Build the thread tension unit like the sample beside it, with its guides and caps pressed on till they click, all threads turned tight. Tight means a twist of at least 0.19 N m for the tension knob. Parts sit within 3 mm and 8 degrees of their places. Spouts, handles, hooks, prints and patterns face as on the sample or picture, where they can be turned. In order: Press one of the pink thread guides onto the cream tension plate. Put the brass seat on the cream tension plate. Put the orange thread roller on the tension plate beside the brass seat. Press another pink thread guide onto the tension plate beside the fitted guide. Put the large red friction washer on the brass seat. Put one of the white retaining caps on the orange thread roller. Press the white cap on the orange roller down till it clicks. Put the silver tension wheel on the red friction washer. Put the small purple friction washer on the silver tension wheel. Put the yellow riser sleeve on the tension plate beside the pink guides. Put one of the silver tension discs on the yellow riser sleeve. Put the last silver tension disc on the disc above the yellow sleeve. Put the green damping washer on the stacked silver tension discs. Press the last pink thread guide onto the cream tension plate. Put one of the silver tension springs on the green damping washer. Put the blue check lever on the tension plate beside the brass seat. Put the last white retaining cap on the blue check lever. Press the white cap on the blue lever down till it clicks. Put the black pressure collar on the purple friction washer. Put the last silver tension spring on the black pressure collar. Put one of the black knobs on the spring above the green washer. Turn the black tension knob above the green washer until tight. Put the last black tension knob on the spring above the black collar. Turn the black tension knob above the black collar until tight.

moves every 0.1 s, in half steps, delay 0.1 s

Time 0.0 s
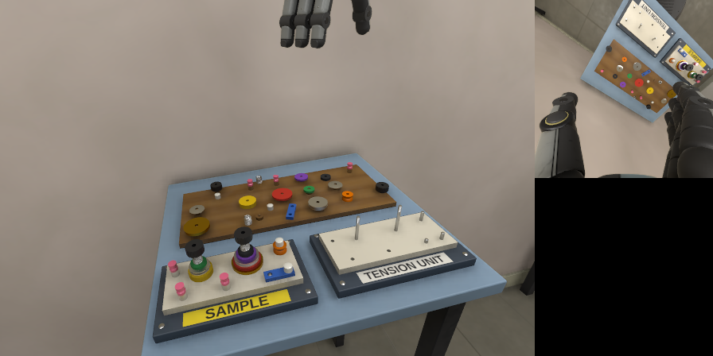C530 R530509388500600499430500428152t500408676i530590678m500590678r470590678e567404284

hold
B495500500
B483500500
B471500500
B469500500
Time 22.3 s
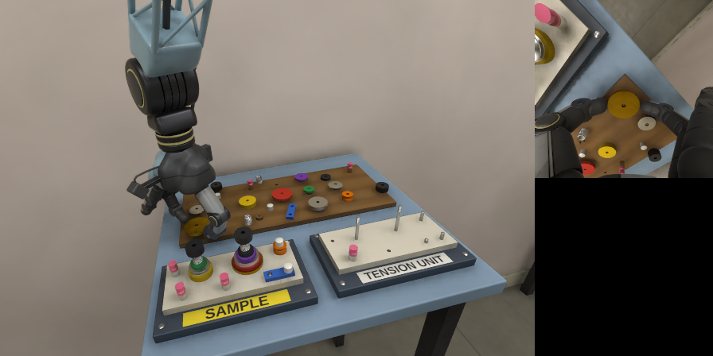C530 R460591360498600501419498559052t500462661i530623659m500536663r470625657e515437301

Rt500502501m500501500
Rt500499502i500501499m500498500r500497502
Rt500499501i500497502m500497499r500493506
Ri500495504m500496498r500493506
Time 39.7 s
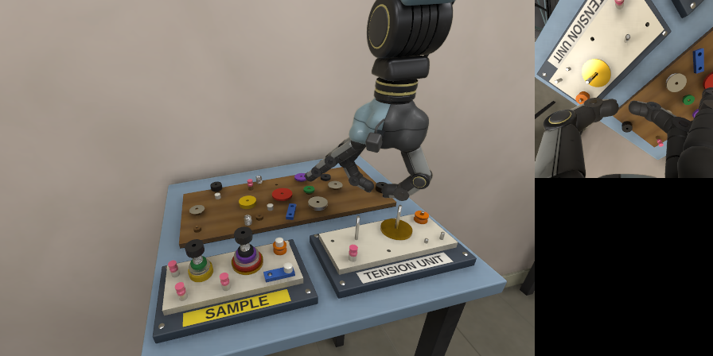C530 R545578364497600502417497555015t500480658i530625657m500518661r470624657e564414297

R399502553502474502500
R399504553500474502500
R397504553500474502500
R399502555502476502500
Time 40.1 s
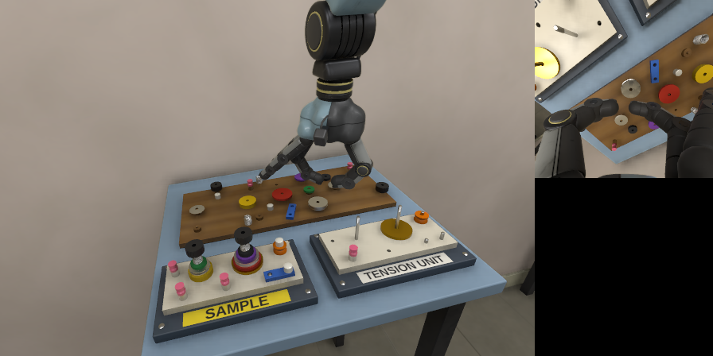C530 R524579375497600501408497539015t500480658i530625657m500518661r470624657e555420304

R399502555502476502500
R399502553502476502500
R399504553502474502500
R405504550502476502500
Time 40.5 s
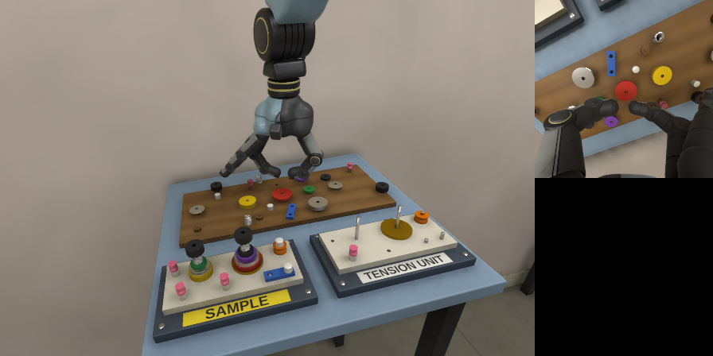C530 R502579386496600500402496521015t500480658i530625657m500518661r470624657e546428313

R420506543502480502500
R437508535502484502500
R458510522502490500500
R477510514500494500500
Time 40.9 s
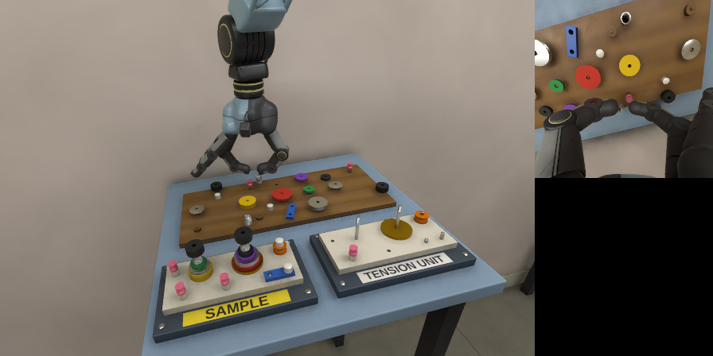C530 R486581395495600500400495508015t500480658i530625657m500518661r470624657e539437320

R489506507
hold
R500500498502500502500
hold
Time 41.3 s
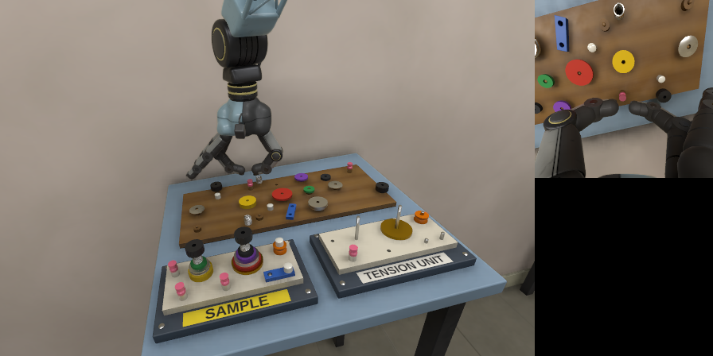C530 R484582396495600500400495506015t500480658i530625657m500518661r470624657e537439322

hold
hold
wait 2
R502508500
R502518500
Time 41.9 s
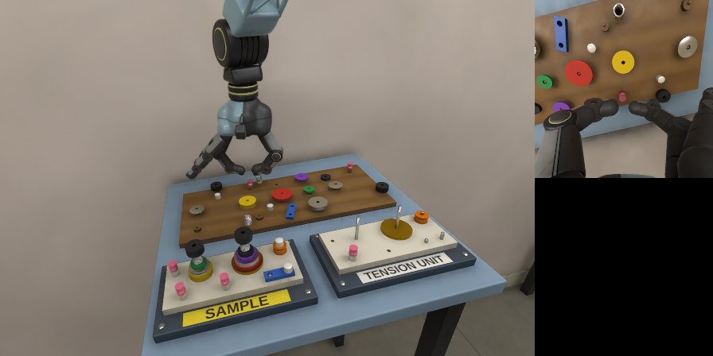C530 R484582396495600500400495506015t500480658i530625657m500518661r470624657e538439321

R502524500
R500522500
R500514500
R500508500
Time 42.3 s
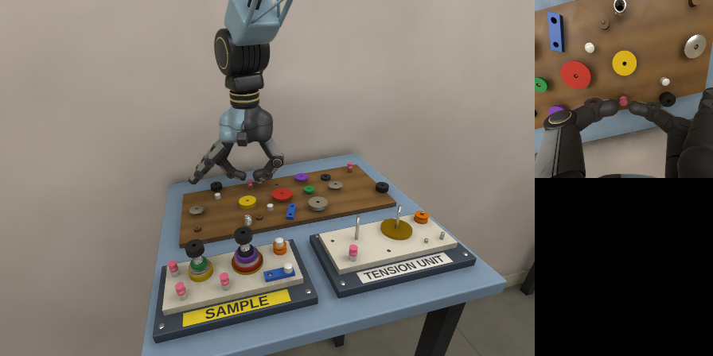C530 R485586396495600500400495506015t500480658i530625657m500518661r470624657e537441323

hold
hold
R500500500t500502500m500498500
Rt500505500m500494500
hold
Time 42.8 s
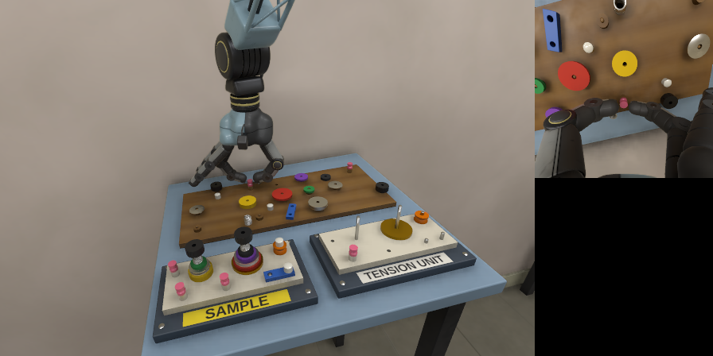C530 R485587396495600500400495506014t500480658i530625657m500517661r470624657e537441323

Rt500505500m500494500
Rt500500499m500499499
Rt500501498i500498501m500496497r500498502
Ri500495505m500495496r500493506
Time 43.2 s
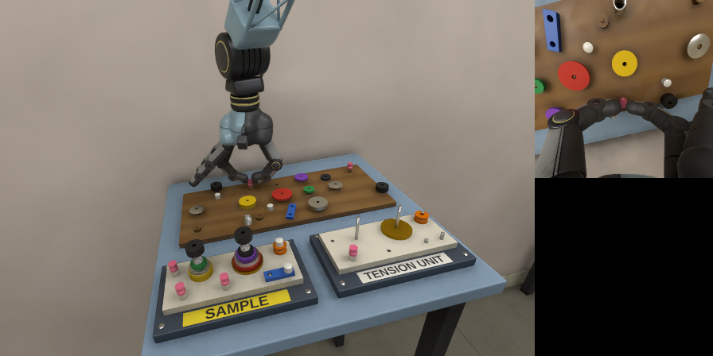C530 R485587396495600500400495506007t500484659i530625657m500513661r470624657e537441323

Rt500502499i500493506m500496498
Ri500492506r500493505
Ri500492506r500494505
Ri500493505r500493505
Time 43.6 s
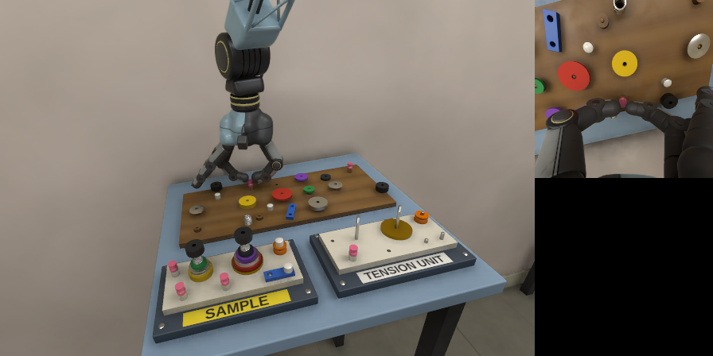C530 R485587396495600500400495506006t500483658i530618663m500512660r470617663e537441323

Ri500492505r500494504
R500498500i500493504r500497502
R500494500i500494504r500497502
R500486500i500495503r500496502
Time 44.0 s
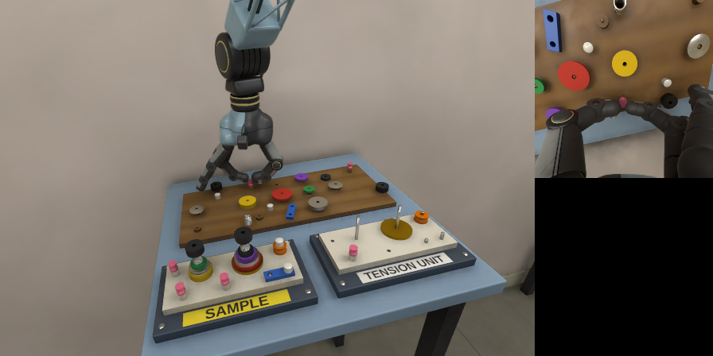C530 R485587396495600500400495506006t500483658i530608669m500512660r470610668e537441323

R502480498
R504474496500498500500t500503499r500497502
R507470489500492500500r500496502
R521466470500474500500
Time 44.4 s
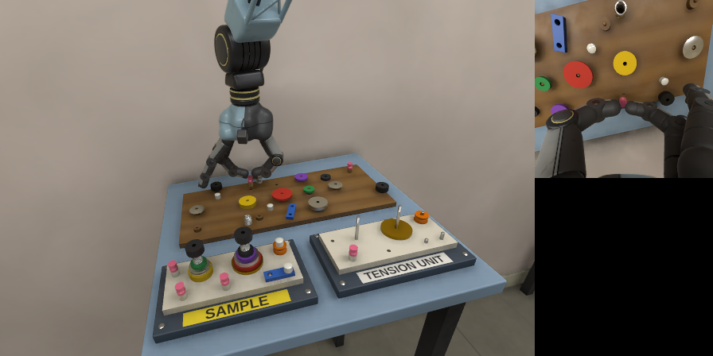C530 R485584396495600500400495505005t500483658i530603672m500512660r470606671e538439322

R539464447500456498500
R553464428500444498500
R557470419498440500500
R560476415498436500500
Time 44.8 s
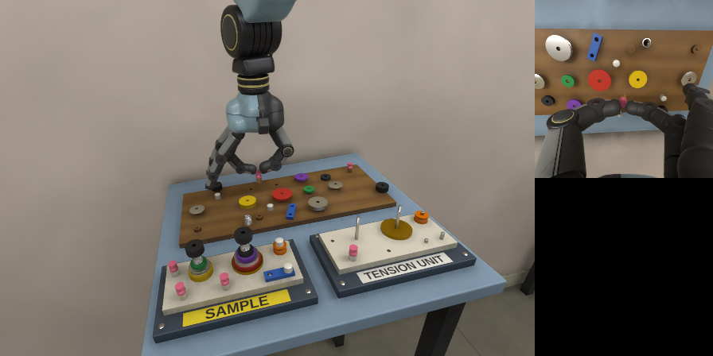C530 R492576386495600500403495478005t500484658i530603672m500512660r470602672e546430316

R562476415498436498500
R562476413498436498500
R560478413498436500500
R562480413498436500500
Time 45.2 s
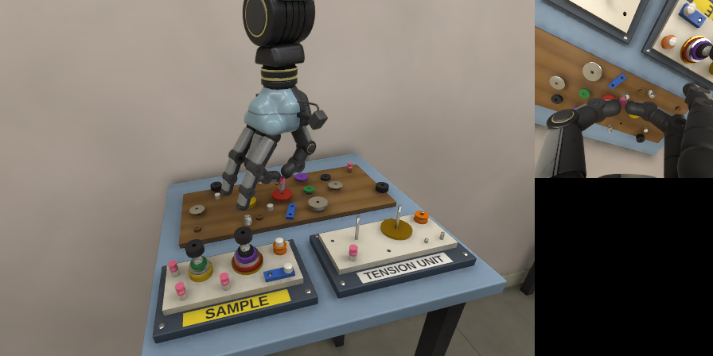C530 R504571368496600497423495437005t500484658i530603672m500512660r470602672e559420307

R562482415498436498500
R558496417498438498500
R553514422498442498500
R539536443498454500500
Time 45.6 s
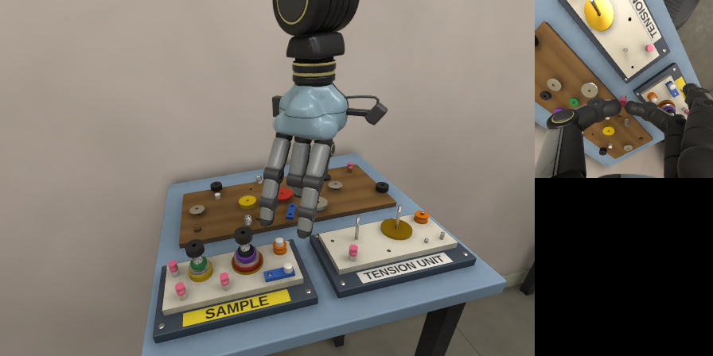C530 R517568351498600496459496409005t500484658i530603672m500512660r470602672e569412296

R523548468498466500500
R511546487498482500500
R504530496
R500514498
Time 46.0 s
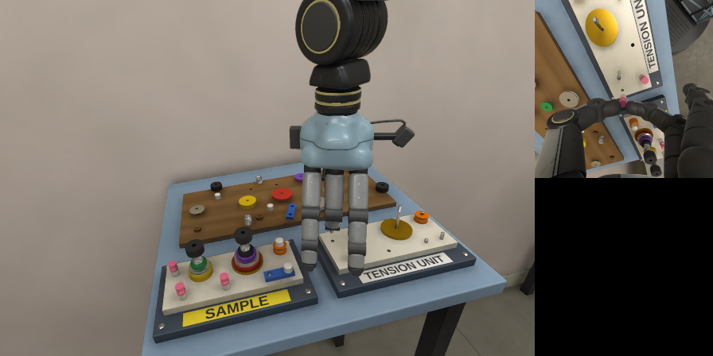C530 R523576343499600495484495401005t500484658i530603672m500512660r470602672e572413298

hold
R500500500
hold
hold
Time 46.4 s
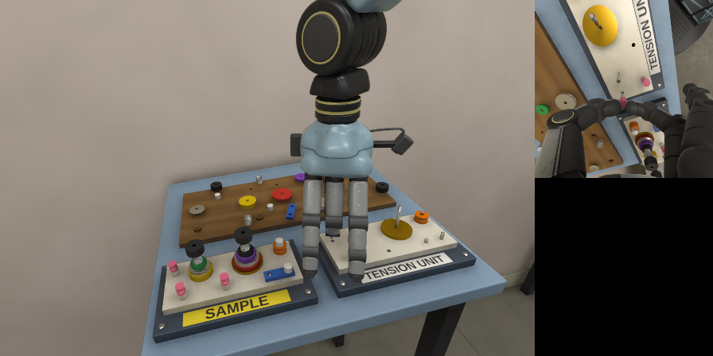C530 R523578342499600495484495401005t500484658i530603672m500512660r470602672e571414299

hold
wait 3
R500502500
R500506502
R500510502
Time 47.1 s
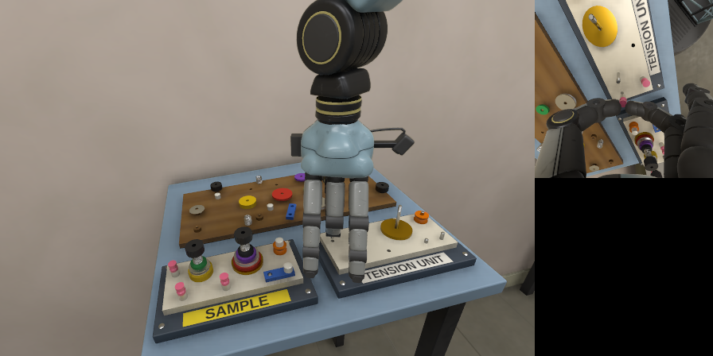C530 R523578342499600495484495402005t500484658i530603672m500512660r470602672e571414299

R500510502
R500506500
R500504500
R500506500
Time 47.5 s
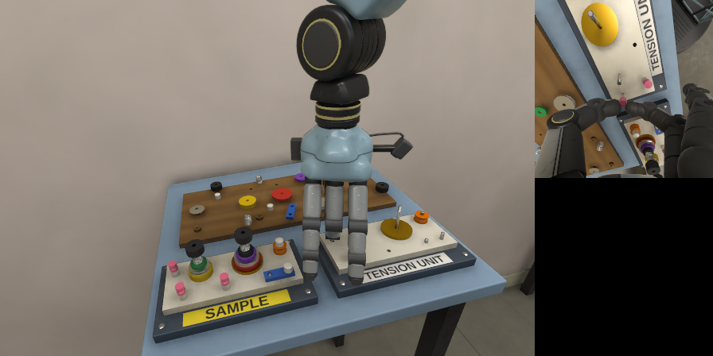C530 R523580343499600495484495402005t500484658i530603672m500512660r470602672e570415301

R500506500
R502506500
R502504500
R500506500
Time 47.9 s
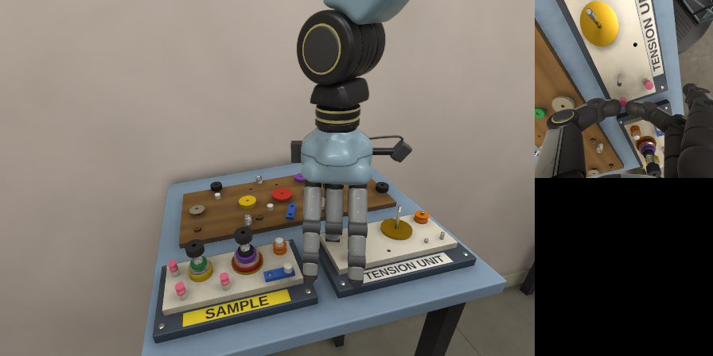C530 R523581343499600495484495402005t500484658i530603672m500512660r470602672e570415302

R500506500
R500506500
R500504500
R500506500
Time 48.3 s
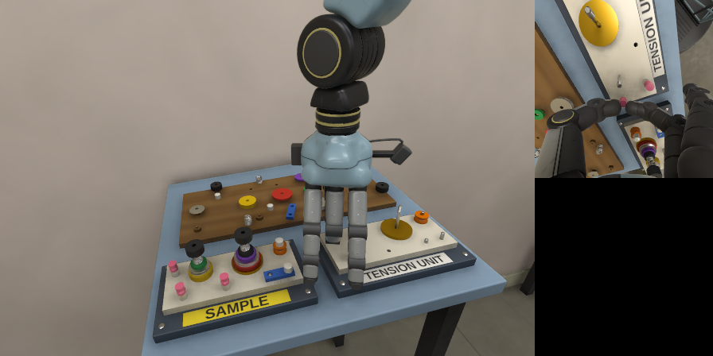C530 R523582343499600495484495402005t500484658i530603672m500512660r470602672e570416302

R500500500
hold
hold
hold
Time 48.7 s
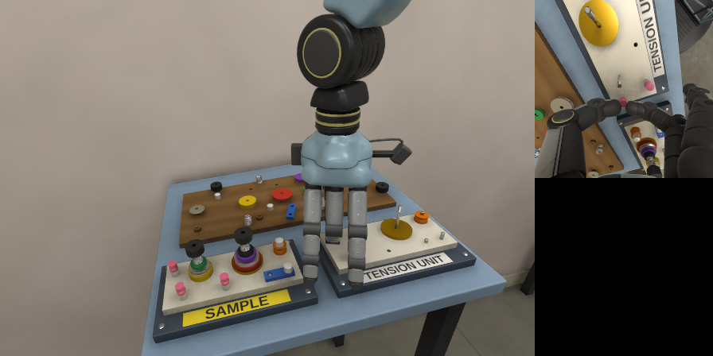C530 R523582343499600495484495402005t500484658i530603672m500512660r470602672e570416302

hold
hold
R500504500t500504497i500501500m500494498r500502499
R500506500t500508495i500502499m500487494r500503499
R500508500t500513492i500499500m500480489r500501500
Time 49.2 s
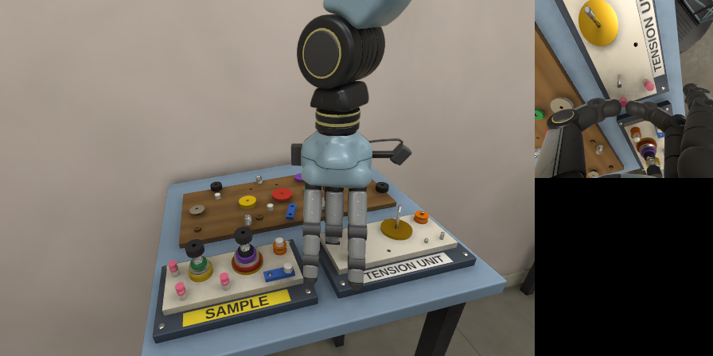C530 R523582343499600495484495402005t500484657i530604672m500513660r470603672e570416303

R500510500t500514491i500497502m500477487r500496502
R500512500i500494503
R500514500i500493503r500495502
R500516500i500496502r500495502
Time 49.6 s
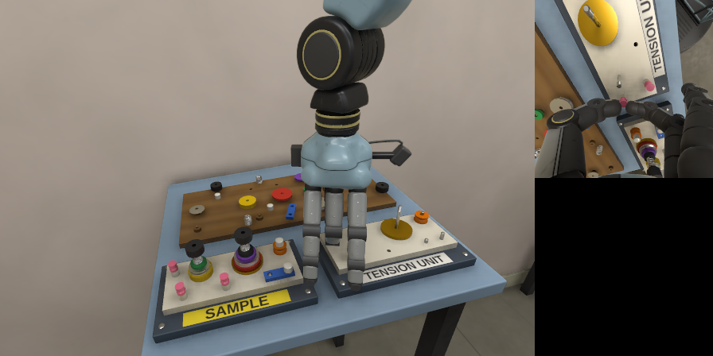C530 R523583342499600495484495402005t500484657i530600674m500513660r470601674e569416303

Rt500513492i500497502m500476485r500495502
R500512500
R502506500
R502500500
R502496500
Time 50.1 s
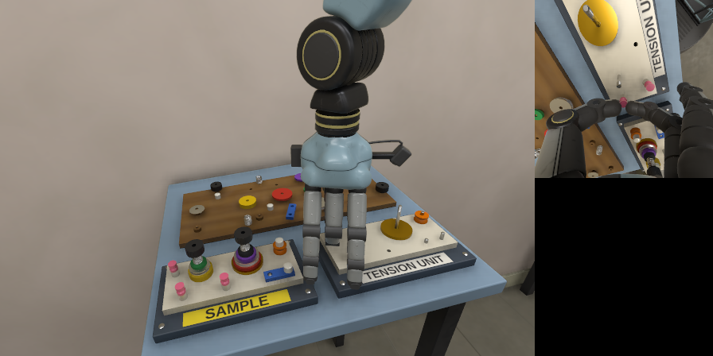C530 R523583342499600495484495401005t500484657i530596676m500513660r470595676e569416303

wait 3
Rt500507496m500488493
R502500500t500500499m500499500
Rt500499500m500501500
hold
Rt500498500m500502500
Rm500502500
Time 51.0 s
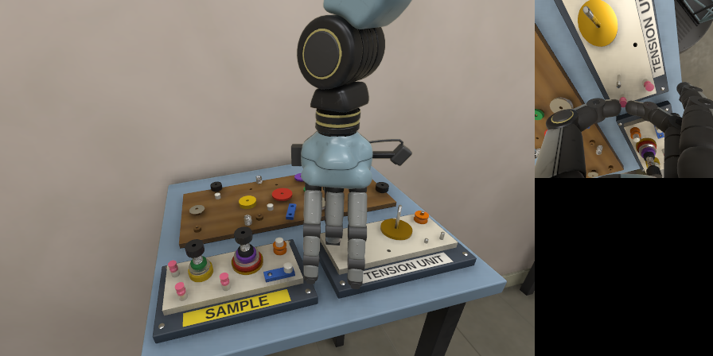C530 R523582342499600495484495402006t500483657i530596676m500513660r470595676e570416303

Rt500496500m500505500
R498498502t500499500i500512493m500502500r500512494
R498488504t500497500i500520488m500505500r500517491
R495476510500498498500t500494500i500520487m500507500r500517490
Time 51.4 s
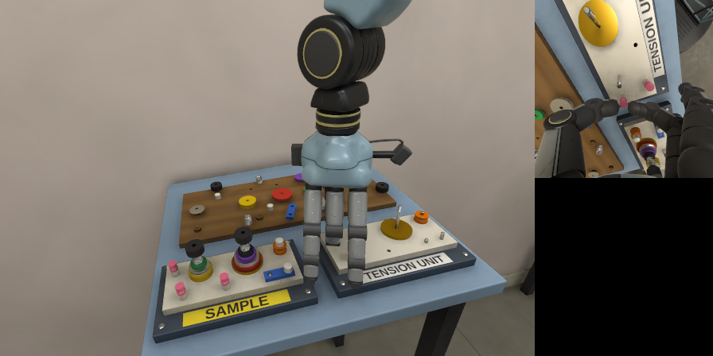C530 R523582343499600495483495402013t500481658i530601673m500516660r470601673e570416303

R485472533502494498500t500491501i500516489m500510500r500515489
R473474560502492500500t500489501i500511492m500511500r500513490
R462484583500490500500t500488502i500507494m500511500
R458494593502488500500t500490502m500508500r500505496
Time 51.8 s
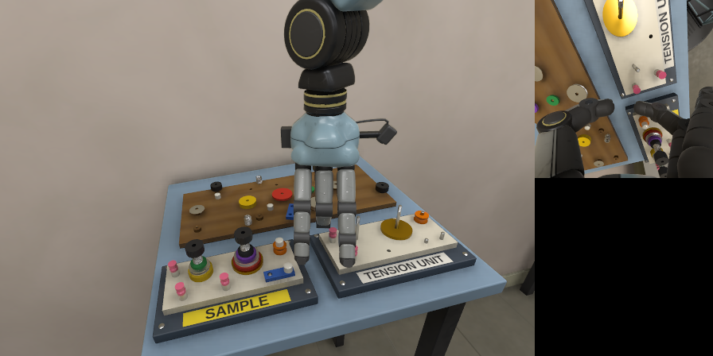C530 R519577351499600496488496401033t500472658i530622659m500527660r470620660e570416303

R455500596502486500500t500493501i500503497r500503498
R455502596504486500500t500497500i500505496
R457508595504488500500t500499499
R458518587504488500500i500503497
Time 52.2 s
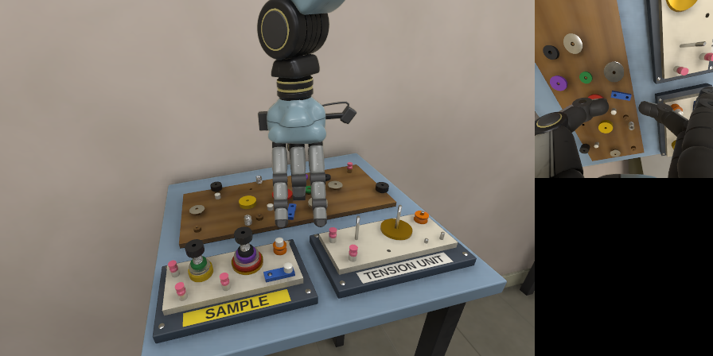C530 R510577371500600497498497400046t500464659i530623658m500534660r470625657e568424314

R468530569504490500500
R478538548502492500500
R490534525502496500500
R495526510
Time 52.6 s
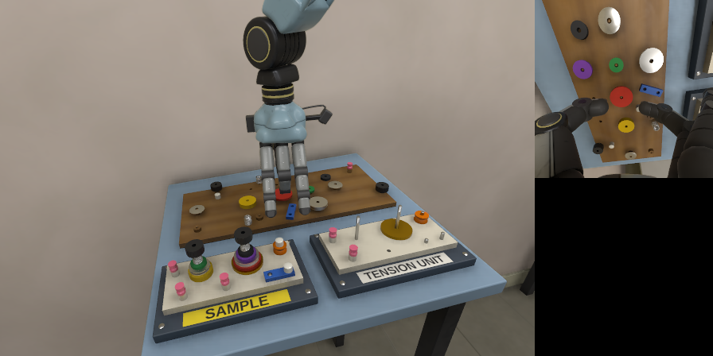C530 R504583384500600497504497400046t500464658i530625657m500534660r470625657e564434326

R498514500
hold
hold
hold
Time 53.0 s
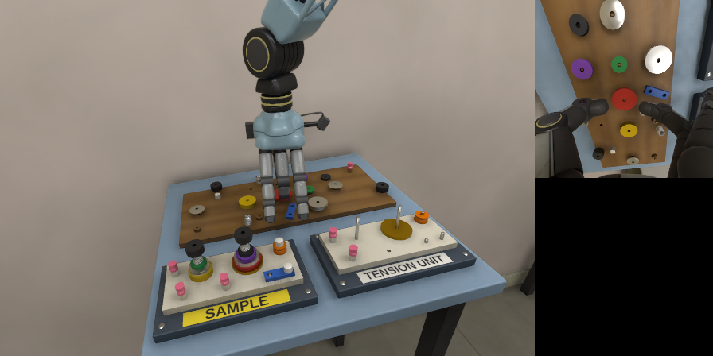C530 R503586385500600498504498400046t500464658i530625657m500534660r470625657e563436328

hold
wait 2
R498508498
R496516498
R496522498
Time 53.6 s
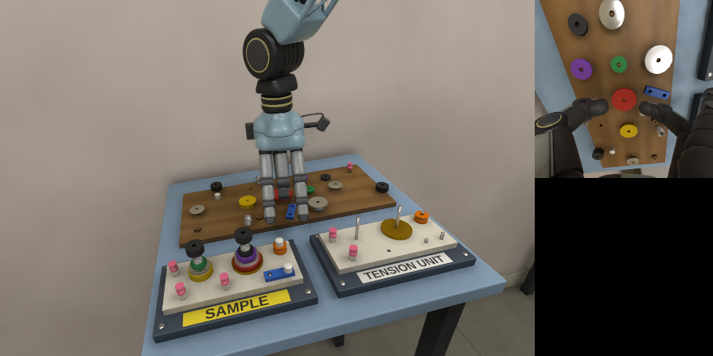C530 R503587384500600498504498400046t500464658i530625657m500534660r470625657e562436328

R500520500
R502514500
R500508500
R500504500
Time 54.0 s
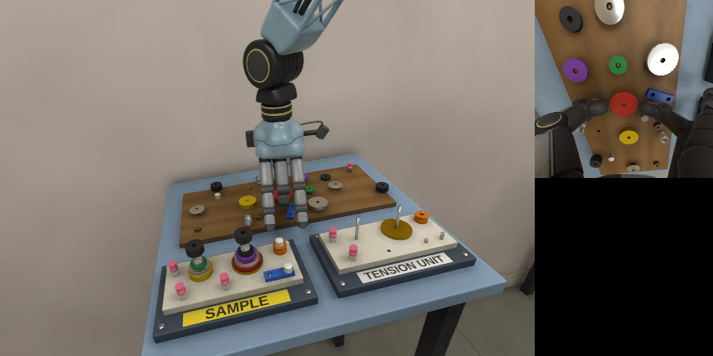C530 R503590384500600498504498400046t500464658i530625657m500534660r470625657e561438330

hold
Rm500498500
Rt500504500m500494500
Rt500507500m500491500
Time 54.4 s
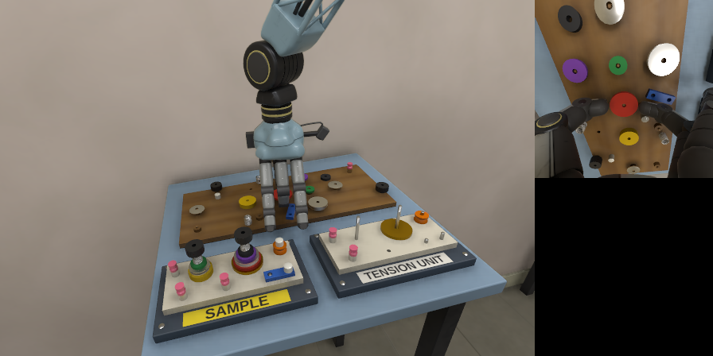C530 R503591384500600498504498400046t500464658i530625657m500533660r470625657e561438330

Rt500510500m500495500
Rt500502499m500499499
Rt500502498i500495504m500496497r500497502
Ri500493506r500495505
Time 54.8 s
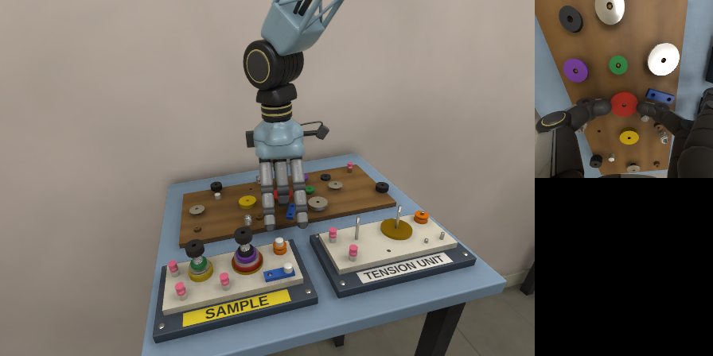C530 R503590385500600498504498400038t500469659i530625657m500530661r470624657e561438330

Rt500502499i500493506m500495499r500494505
Ri500492506m500496499r500492506
Ri500492506r500493506
Ri500493505r500493505
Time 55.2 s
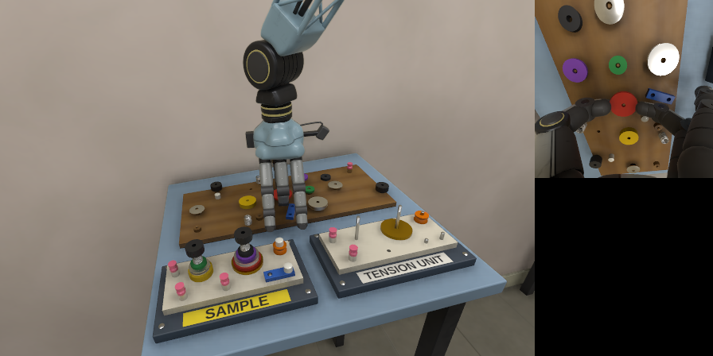C530 R503591384500600498504498400037t500468658i530615664m500528660r470616664e561438330

Rt500503499i500494504m500495499
Rt500505498i500493504m500492497r500499501
R500500500i500492505r500502499
R500498500i500492505r500502498
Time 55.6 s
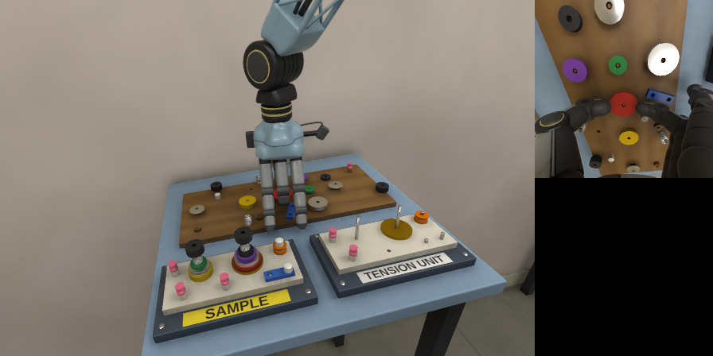C530 R503591384500600498504498400037t500468658i530607670m500528660r470608670e561438330

Ri500492504r500499500
R500498500i500494503r500498501
R500496500i500495502r500493504
hold
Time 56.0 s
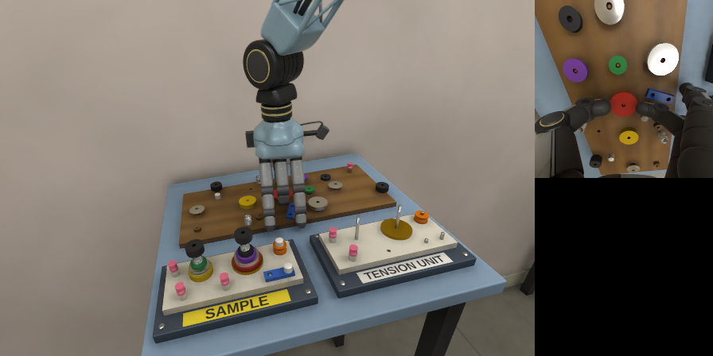C530 R503590384500600498504498400037t500468658i530598675m500528660r470608670e561438330

R500496500i500497501r500494504
R500494500r500495502
R500490500
R500482500
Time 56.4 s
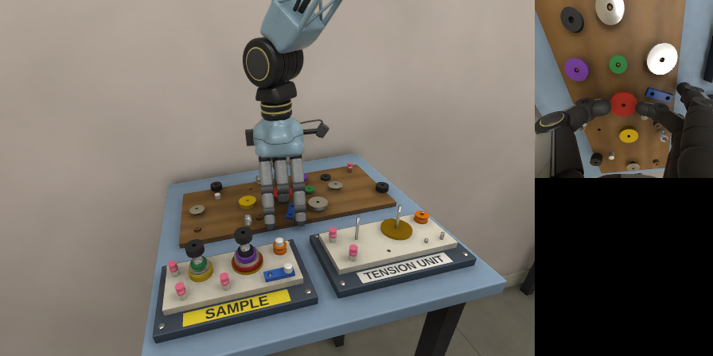C530 R503589384500600498504498400037t500468658i530595676m500528660r470600674e561438329

R502470498r500496502
R507446495
R513426489500498500500
R532420475
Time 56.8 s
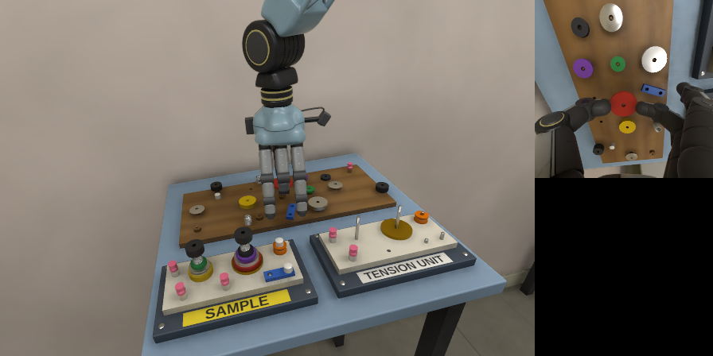C530 R504581384500600498504498400037t500468658i530595676m500528660r470596676e563434326

R554430459500498500500
R571454444500496500500
R580476437
R586492435498496500500
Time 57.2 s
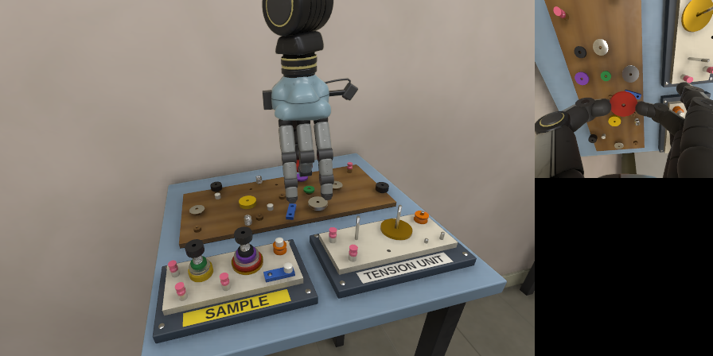C530 R515568375500600499507499400037t500468658i530595676m500528660r470595676e572423313

R588496436
R588498436498498500500
R586500435498498500500
R584502435498496498500
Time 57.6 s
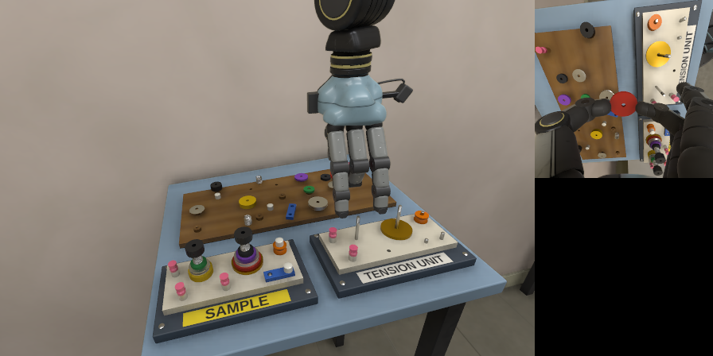C530 R534568361500600499508499400037t500468658i530595676m500528660r470595676e580414301

R580504439
R567512450500498500500
R552518460500498500500
R532520477
